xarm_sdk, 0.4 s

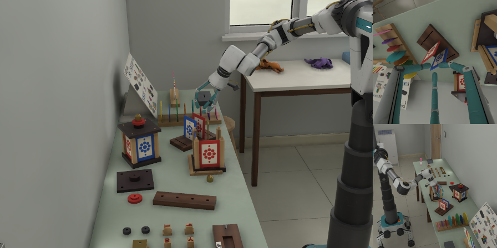R 568 -367 177, 41 -31 -86, 65 75 4, 23, tips 0 -18 199, 16 9 200, -15 9 200. Base. Camera 708 1389 872, -4 -92 -40, -100 5 -3
arm.set_servo_cartesian([567.7, -367.0, 177.0, 177.2, 30.6, 137.6])
arm.set_gripper_position(113)
arm.move_thumb(0.0, -18.4, 199.3)
arm.move_index(15.6, 9.0, 199.7)
arm.move_middle(-15.4, 8.6, 199.6)
base.move(0.0, 0.0, 0.0)

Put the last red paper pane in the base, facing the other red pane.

arm.set_servo_cartesian([565.2, -389.4, 162.6, 176.8, 30.4, 123.5])
arm.set_gripper_position(116)
arm.move_thumb(0.0, -18.3, 199.0)
arm.move_index(15.8, 9.2, 199.8)
arm.move_middle(-15.7, 8.7, 199.7)
base.move(0.1, -0.1, 0.0)
